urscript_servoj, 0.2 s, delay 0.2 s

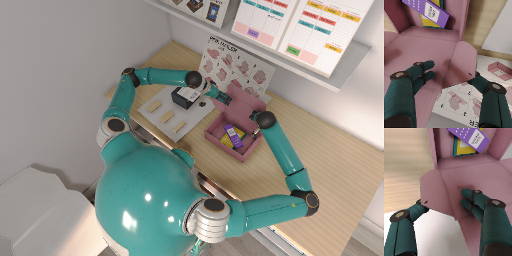R joints 70 51 -41 111 58 -82 -26, 553 -109 190, 49 25 -84, -8 97 25, 51, tips 0 -35 145, 12 33 147, -12 33 146. L joints 77 59 -53 113 63 -73 -20, 549 116 189, 49 -26 -83, 6 96 -26, 53, tips 0 36 146, 12 -34 147, -12 -34 147. Torso joints 460. Base. Camera -91 -382 1190, 35 42 -84, 66 -74 -9
servoj([1.2172, 0.8941, -0.7193, 1.9410, 1.0130, -1.4375, -0.4553]) # right
rq_move(151) # right
set_thumb([0.000, -0.035, 0.145]) # right
set_index([0.012, 0.033, 0.147]) # right
set_middle([-0.012, 0.033, 0.146]) # right
servoj([1.3400, 1.0313, -0.9246, 1.9734, 1.0927, -1.2716, -0.3442]) # left
rq_move(148) # left
set_thumb([0.000, 0.036, 0.146]) # left
set_index([0.012, -0.034, 0.147]) # left
set_middle([-0.012, -0.034, 0.147]) # left
set_torso([0.460])
set_base([0.000, 0.000, 0.0000])

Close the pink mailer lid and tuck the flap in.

servoj([1.2313, 0.8384, -0.7308, 2.0007, 0.9675, -1.4987, -0.2844]) # right
rq_move(178) # right
set_thumb([0.000, -0.033, 0.145]) # right
servoj([1.3578, 0.9740, -0.9275, 2.0301, 1.0455, -1.3403, -0.1696]) # left
rq_move(173) # left
set_thumb([0.000, 0.034, 0.145]) # left
